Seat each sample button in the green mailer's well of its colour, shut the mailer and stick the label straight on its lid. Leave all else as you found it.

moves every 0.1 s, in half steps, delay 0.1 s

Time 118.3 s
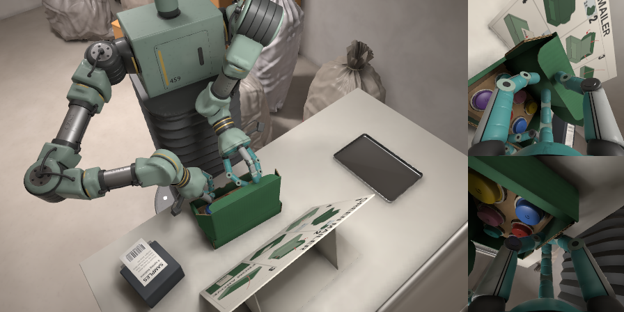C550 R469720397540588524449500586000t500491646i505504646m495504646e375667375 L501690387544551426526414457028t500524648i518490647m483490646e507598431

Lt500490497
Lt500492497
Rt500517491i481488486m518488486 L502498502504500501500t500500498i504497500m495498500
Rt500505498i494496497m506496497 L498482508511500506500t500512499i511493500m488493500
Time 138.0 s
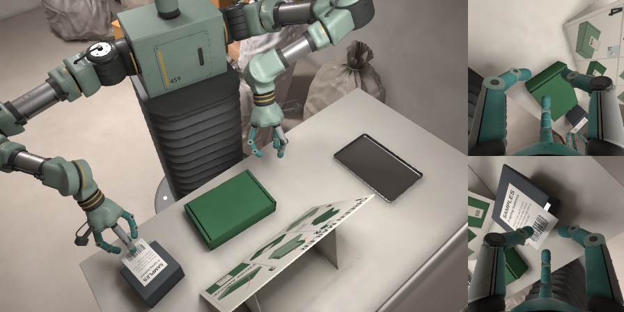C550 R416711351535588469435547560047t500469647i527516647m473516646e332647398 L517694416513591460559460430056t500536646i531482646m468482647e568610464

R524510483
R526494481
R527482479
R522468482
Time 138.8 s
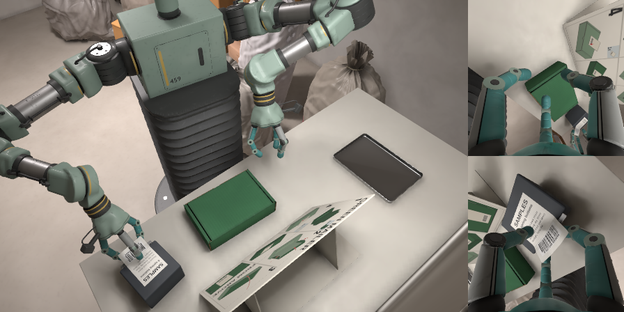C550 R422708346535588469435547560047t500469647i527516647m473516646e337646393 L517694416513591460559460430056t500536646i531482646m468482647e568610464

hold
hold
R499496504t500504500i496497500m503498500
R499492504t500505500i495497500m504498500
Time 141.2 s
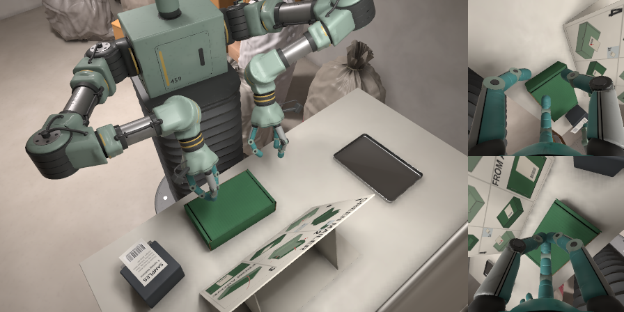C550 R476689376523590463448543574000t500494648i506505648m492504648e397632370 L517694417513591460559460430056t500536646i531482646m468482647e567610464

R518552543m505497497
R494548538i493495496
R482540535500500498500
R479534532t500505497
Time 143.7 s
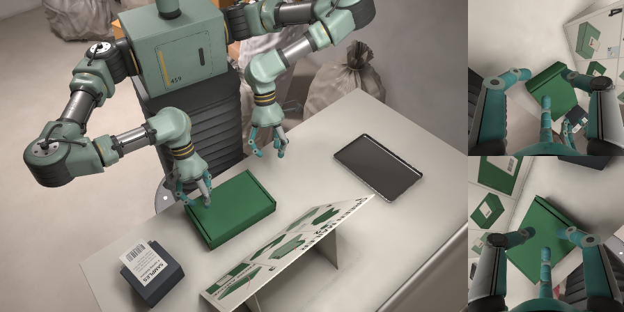C550 R464701378521590463445542572043t500470647i525516647m476514646e389639370 L517694417513591460559460430056t500536646i531482646m468482647e568610464

R371494422499486504500
R371494422500484500500t500501500
R371494422501484496500
R371494422500482490500i500499500
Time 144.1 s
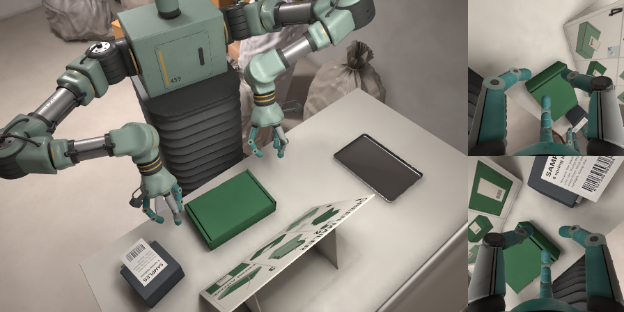C550 R444701366521591463439541568048t500468647i527517647m473515646e363639376 L517694417513591460559460430056t500536646i531482646m468482647e568610464

R375494425501482486500
R391494436501484486500
R414494450501488486500
R445494468500492490500
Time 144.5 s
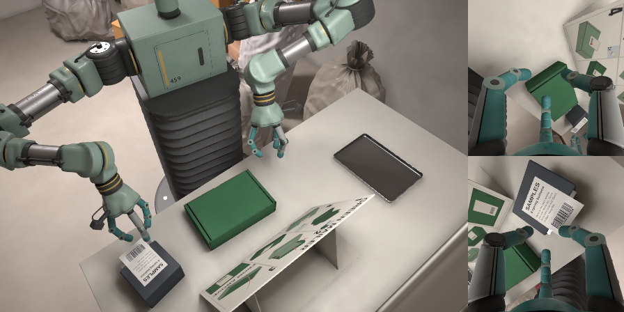C550 R425700354530590467436544562047t500468647i528516647m473515647e340642391 L517694416513591460559460430056t500536646i531482646m468482647e568610464

R471494482
hold
hold
R498498502
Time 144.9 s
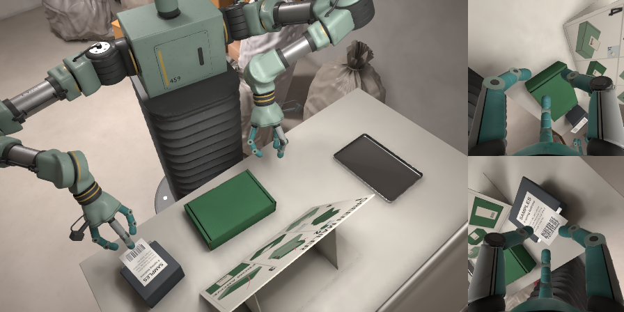C550 R418700349535588468435547560047t500468647i528516647m473515647e333643396 L517694416513591460559460430056t500536646i531482646m468482647e568610464

hold
hold
hold
hold
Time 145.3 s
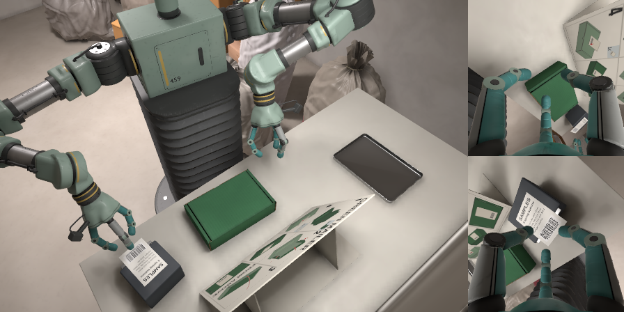C550 R418700349535588468435547560047t500468647i528516647m473515647e333643397 L517694416513591460559460430056t500536646i531482646m468482647e568610464

hold
hold
R503496505
hold
hold
R504496503
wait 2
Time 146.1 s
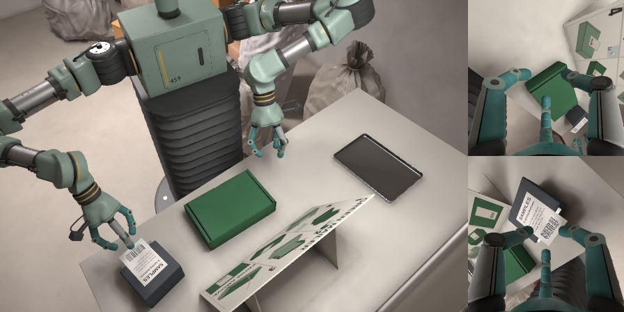C550 R418700349535588468435547560047t500468647i528516647m473515647e333643397 L517694416513591460559460430056t500536646i531482646m468482647e568610464

hold
R494520509500498500500
R489544514
R488562518
R491562514
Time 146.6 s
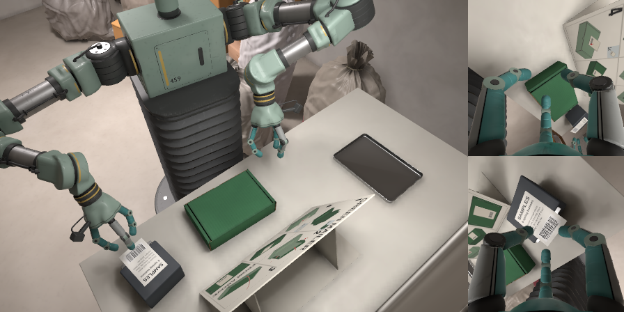C550 R418702350535588468435547560047t500468647i528516647m473515647e333643397 L517694416513591460559460430056t500536646i531482646m468482647e568610464

R499552506e508508491
R506540499e513504486
R517524489e525502477
R522510482e528502473
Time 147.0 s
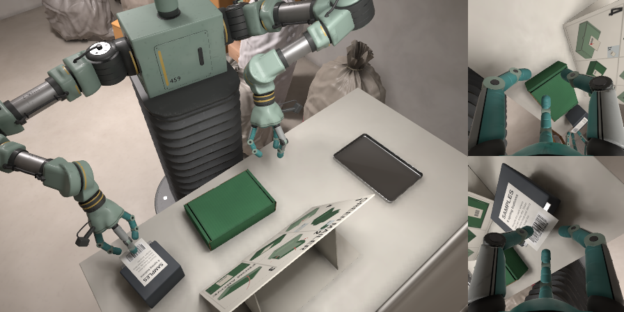C550 R417712351535588468435547560047t500468647i528516647m473515647e333645397 L517694416513591460559460430056t500536646i531482646m468482647e568610464

R527494479e526500475
R524482481
R522468484
R517462489
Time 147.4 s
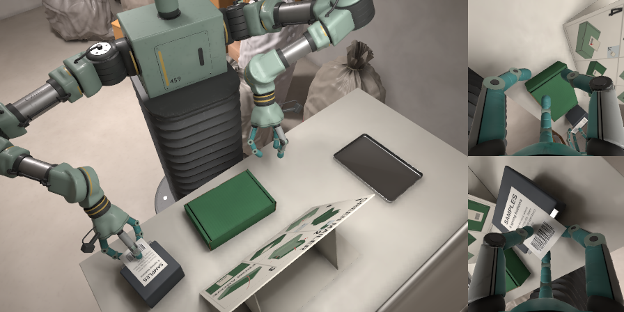C550 R420713348535588469435547560047t500468647i528516647m473515647e336645394 L517694416513591460559460430056t500536646i531482646m468482647e568610464

R511468494
R507478497500500502500
hold
hold
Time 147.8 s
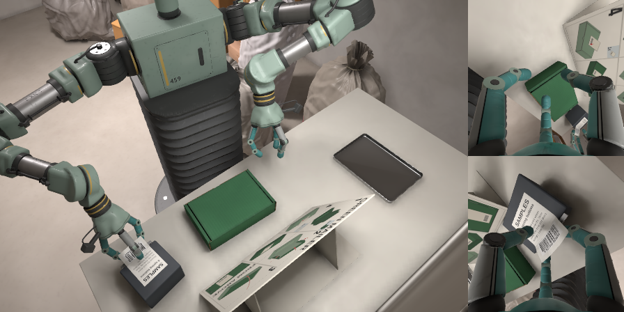C550 R422708346535588468435547560047t500468647i528516647m473515647e338644392 L517694416513591460559460430056t500536646i531482646m468482647e568610464

hold
hold
Rt500505500i495497500m504498500
hold
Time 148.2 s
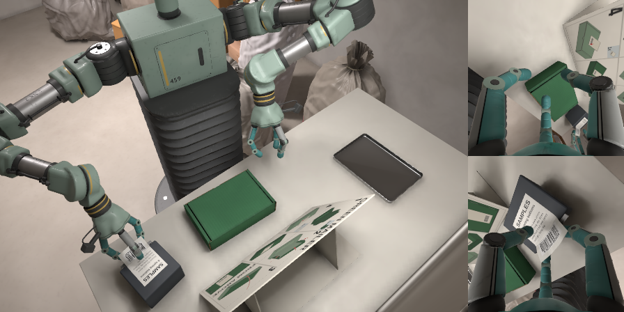C550 R422708346534588468435547560047t500468647i528516647m473515647e338644392 L517694416513591460559460430056t500536646i531482646m468482647e568610464

Rt500505500i495497500m504498500
Rt500505500i495497500m504498500
Rt500505500i495497500m504498500
Rt500505500i495497500m504497500
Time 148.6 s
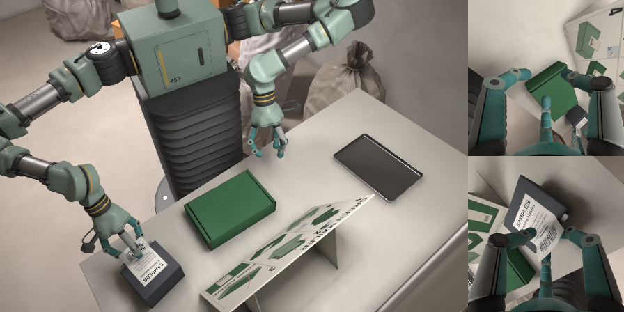C550 R422708346534588468435547560036t500474647i522513647m477513647e338644392 L517694416513591460559460430056t500536646i531482646m468482647e568610464

Rt500505500i495497500m504497500
Rt500505500i495497500m504497500
Rt500505500i495497500m504498500
Rt500505500i495497499m504498500
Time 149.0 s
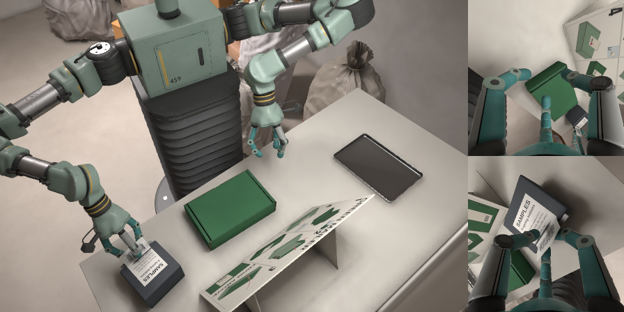C550 R422708346534588468435547560023t500481647i516509647m482510647e338644392 L517694416513591460559460430056t500536646i531482646m468482647e568610464

Rt500505500i495497499m504498500
Rt500505500i495497500m504498500
Rt500505500i496498500m505497500
Rt500505500i496498500m505497500
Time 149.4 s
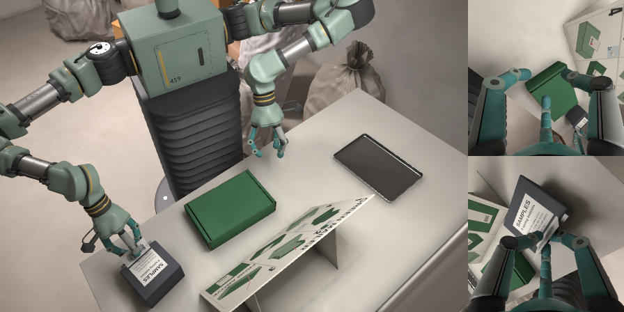C550 R422708346534588468435547560012t500487647i511506647m486508647e338644392 L517694416513591460559460430056t500536646i531482646m468482647e568610464

Rt500505500i495497500m505497500
Rt500503500i495497500m505497500
Rt500500499i495497499m505497499
Rt500503499i497498498m502499499
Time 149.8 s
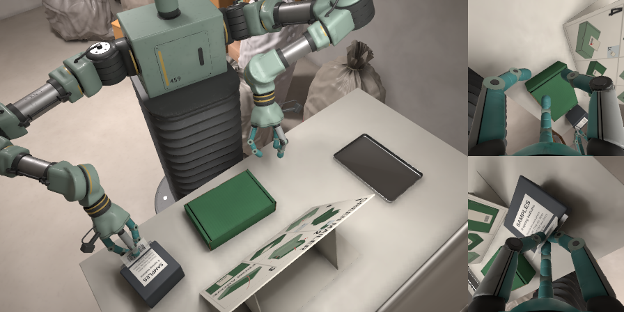C550 R422708346534588468435547560003t500491648i508505648m491505647e338644392 L517694416513591460559460430056t500536646i531482646m468482647e568610464

Rt500507497i492495495m505497496
Rt500511495i488493492m509494493
Rt500512494i486491491m512492492
Rm511493493
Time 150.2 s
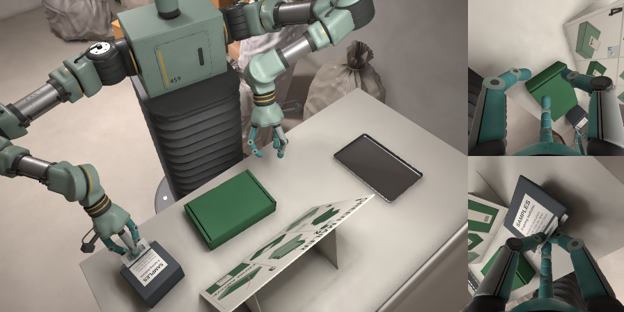C550 R422708346534588468435547560000t500492647i507505647m494504646e338644392 L517694416513591460559460430056t500536646i531482646m468482647e568610464

hold
hold
R501482504
R501466504
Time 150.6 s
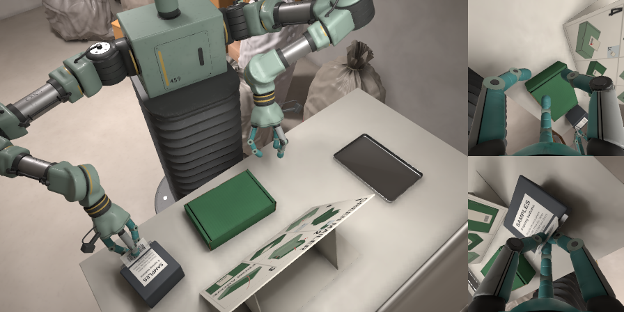C550 R422708346534588468435547560000t500492647i506504647m494504646e338644392 L517694416513591460559460430056t500536646i531482646m468482647e568610464

R502448502
R502436502
R504422501
R507410504
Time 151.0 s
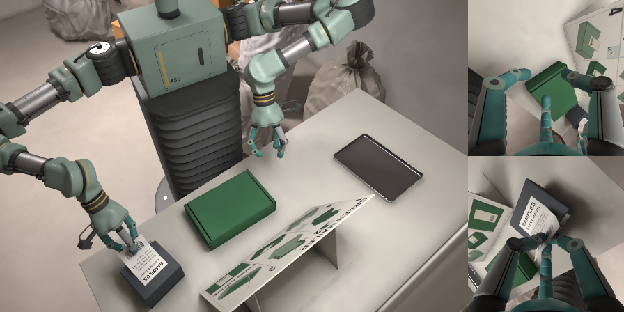C550 R422702346534588468435547559000t500492647i506504647m494504646e338642392 L517694416513591460559460430056t500536646i531482646m468482647e568610464

R528410514499504504500
R552422533498508508500
R587446553498512512500e584458440
R612470570497514514500e616454426
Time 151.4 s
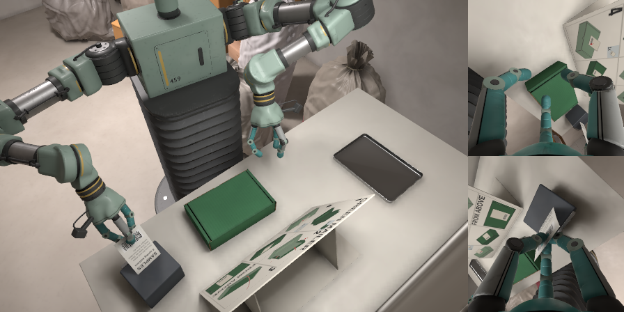C550 R425689347533589468435546560000t500492647i506504647m494504646e340638390 L517694416513591460559460430056t500536646i531482646m468482647e568610464

R629488578498516512500
R634496581498516510500
R634500581499516506500
R634502581499516504500
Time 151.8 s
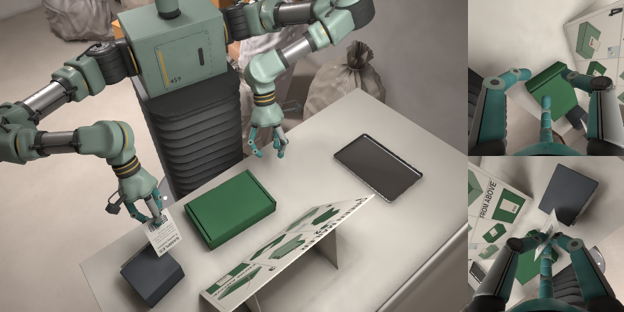C550 R443686358524590464437543565000t500492647i506504647m494504646e359631379 L517694416513591460559460430056t500536646i531482646m468482647e568610464

R636506581502514500500
R636510581503514496500
R633518579504514491500
R623524577505514487500
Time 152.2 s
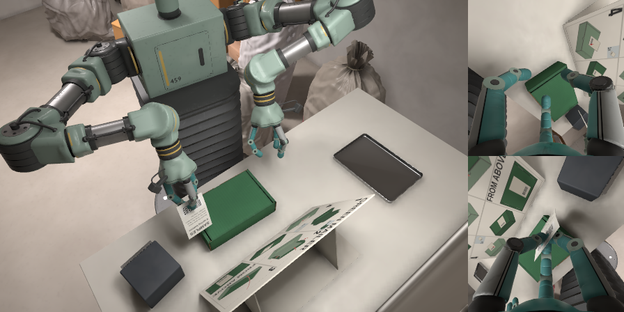C550 R464687369520591463442541570000t500492647i506504647m494504646e385628371 L517694416513591460559460430056t500536646i531482646m468482647e567610464

R590540566505510487500
R554550554
R517554544501502494500
R494548540
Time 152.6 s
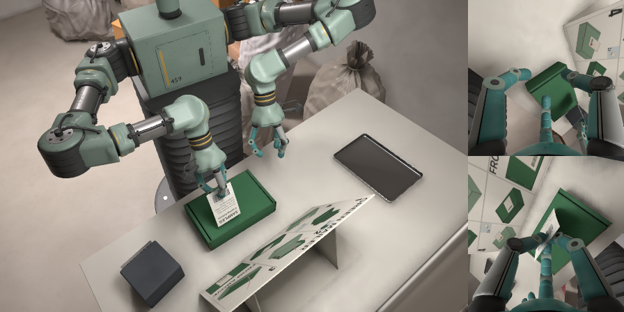C550 R480693380523590464449543574000t500492647i506504647m494504646e404633370 L517694417513591460559460430056t500536646i531482646m468482647e567610464

R482540537
R479534532500500498500
R483522525
R489514516
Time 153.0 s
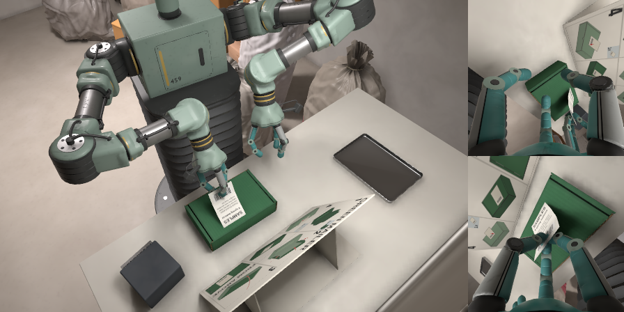C550 R479700385524590464450544575000t500493647i505504647m494504646e406638370 L517694417513591460559460430056t500536646i531482646m468482647e567610464

hold
hold
hold
R497498504
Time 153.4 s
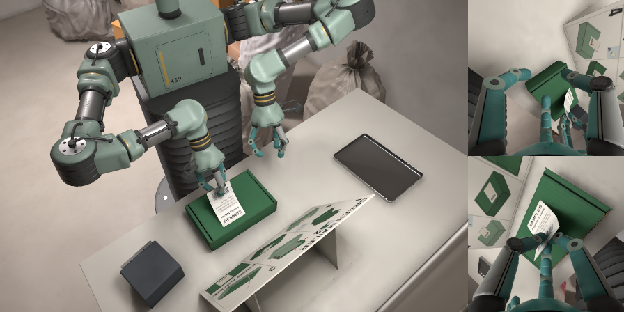C550 R478702387524590464450544575000t500493647i505504647m494504646e406639369 L517694417513591460559460430056t500536646i531482646m468482647e568610464

hold
hold
hold
hold
hold
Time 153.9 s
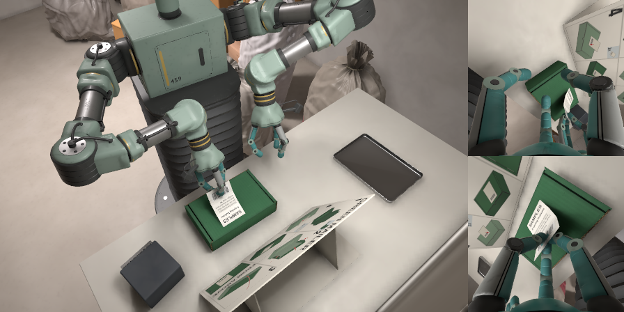C550 R478702387524590464450544575000t500493647i505504647m494504646e406639369 L517694417513591460559460430056t500536646i531482646m468482647e568610464

R498498500
R496498499
hold
hold
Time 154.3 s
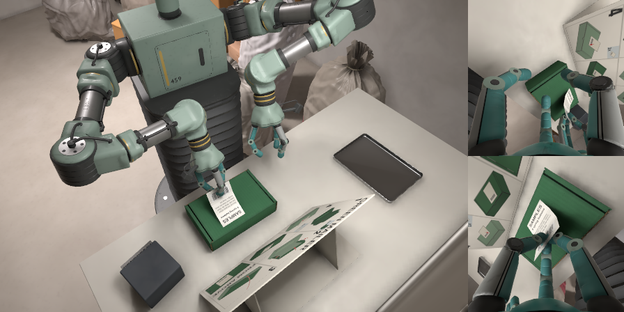C550 R477702387524590464450544575000t500493647i505504647m494504646e406639369 L517694417513591460559460430056t500536646i531482646m468482647e568610464

hold
hold
R499508504
R500518508
R500528510502500502500
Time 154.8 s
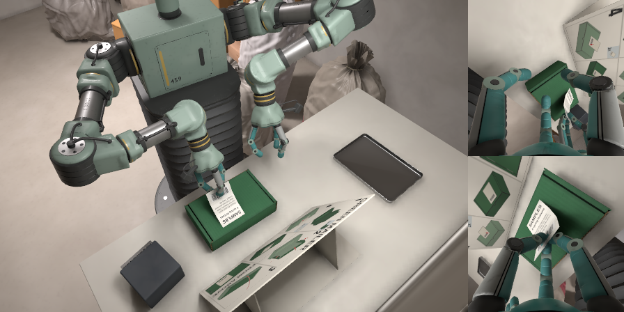C550 R477703387524590464450544575000t500493647i505504647m494504646e406639369 L517694417513591460559460430056t500536646i531482646m468482647e568610464

R498532512507500506500e510518502
R496532509512500509500
R496530507520500514500
R498526502525500517500
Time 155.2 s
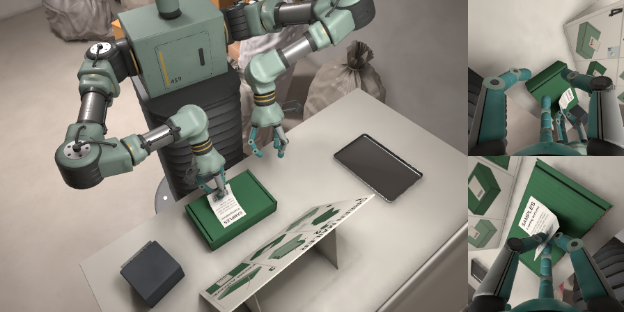C550 R477708388522592467448539576000t500493647i505504647m494504646e407642369 L517694417513591460559460430056t500536646i531482646m468482647e568610464

R500522500529500518500
R500520498527500518500
R500516498521500515500
R500508498514500509500
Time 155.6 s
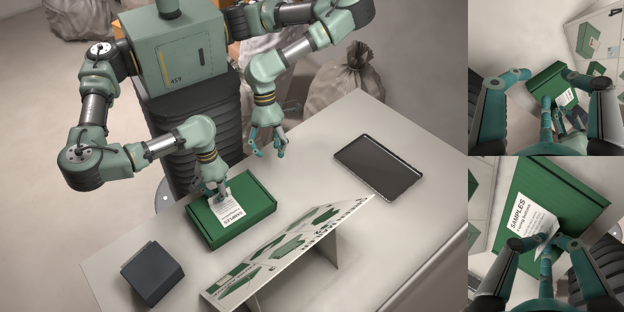C550 R477712389512597481445523581000t500493647i505504647m494504646e407645369 L517694417513591460559460430056t500536646i531482646m468482647e568610464

hold
hold
hold
hold
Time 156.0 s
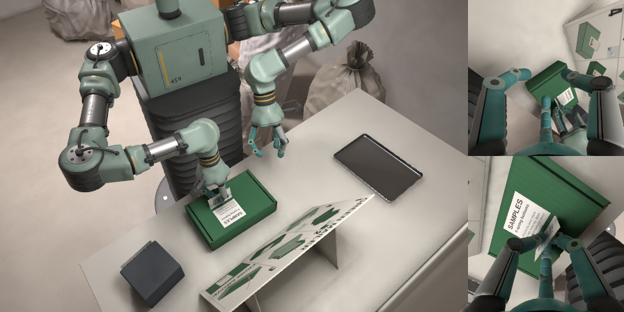C550 R477712388510598485445517582000t500493647i505504647m494504646e408645370 L517694417513591460559460430056t500536646i531482646m468482647e567610464

Rt500496500
hold
hold
Rt500496499
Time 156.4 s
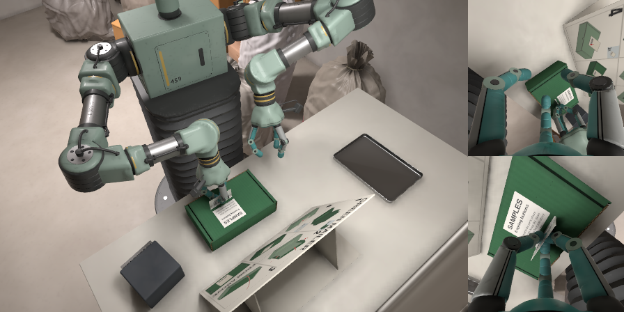C550 R477713388510599486445517582000t500487647i505501646m494501645e408646370 L517694417513591460559460430056t500536646i531482646m468482647e568610464

Rt500496500
Rt500496500
Rt500496500
Rt500496499i488497493
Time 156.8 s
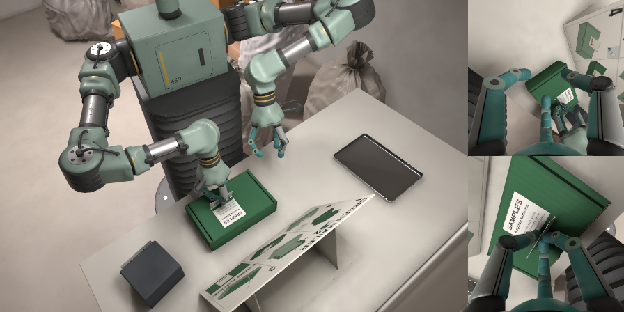C550 R477713388510598486445517582004t500482648i505499646m494499645e408646370 L517694417513591460559460430056t500536646i531482646m468482647e568610464

Rt500496499
Rt500496499
Rt500495500
Rt500494500
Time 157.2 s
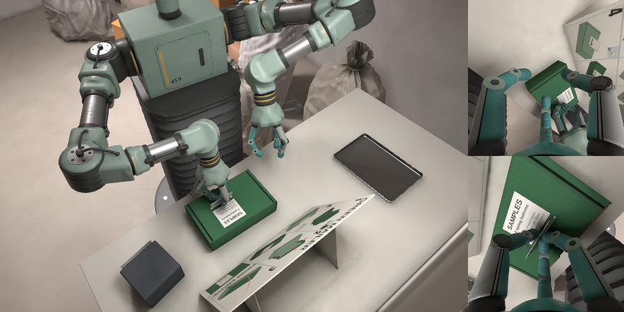C550 R477713388510598486445517582007t500477646i505499645m494499645e408646370 L517694417513591460559460430056t500536646i531482646m468482647e568610464

hold
Rt500497500
R500498502502500500500
R500500500512500509500
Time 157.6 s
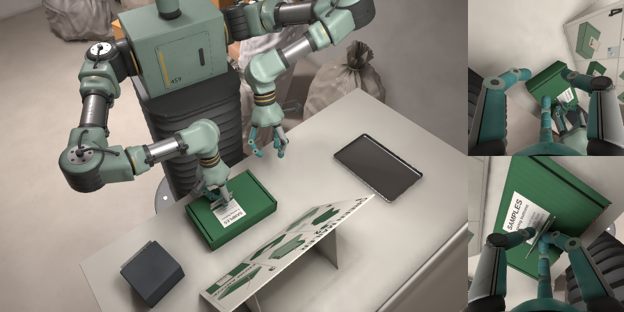C550 R477713388510598486445517582011t500472647i505499645m494499645e408646370 L517694417513591460559460430056t500536646i531482646m468482647e568610464

R500500500525500517500
R500502498535500526500
R502504498539500527500
R502504498541500529500
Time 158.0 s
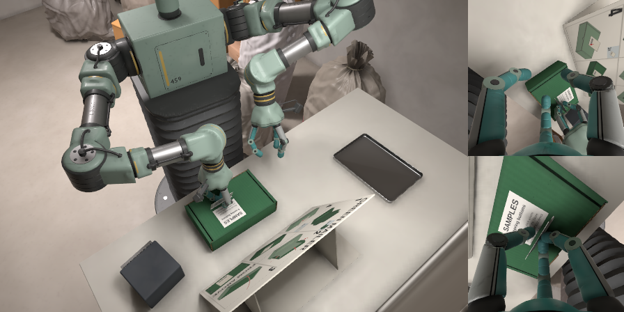C550 R477713388501600498444502583011t500472647i505498645m494498644e409646370 L517694417513591460559460430056t500536646i531482646m468482647e568610464

R504502501539500527500
R502500502531500519500
hold
Rt500501500
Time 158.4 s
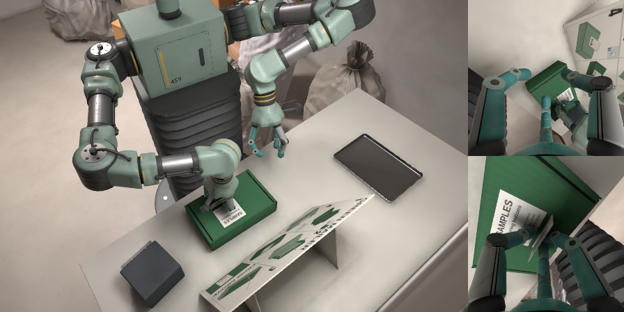C550 R477713388488598517445479581011t500472646i505498645m494498644e415646371 L517694417513591460559460430056t500536646i531482646m468482647e567610464

R497504504504500503500
hold
Rt500500501
Rt500499501
